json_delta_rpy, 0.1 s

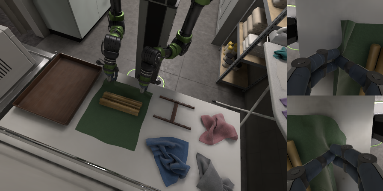R 421 -103 914, -12 0 -99, -99 -1 12, 0, tips 0 -9 145, 12 0 146, -12 2 147. L 422 96 914, -12 0 -99, 99 1 -12, 0, tips 0 8 144, 12 -2 145, -12 -2 145. Base. Camera 864 177 1628, -48 -8 -87, -32 94 9

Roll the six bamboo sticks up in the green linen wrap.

{"right": {"position": {"x": 1.0, "y": 0.1, "z": 3.0}}, "left": {"position": {"x": 1.9, "y": 0.1, "z": 3.0}, "rotation": {"roll": -0.1, "pitch": 0.6, "yaw": 0.0}}}
